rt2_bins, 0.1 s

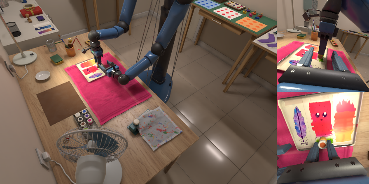R 547 -117 805, 0 0 -100, -5 -100 0, 29. L 548 -33 839, 0 -100 -7, -100 0 0, 60. Base. Camera 1043 797 1656, -47 -44 -76, -73 69 5

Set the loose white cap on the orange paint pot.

0 128 128 127 128 128 128 190 128 128 128 128 128 128 91 128 128 128
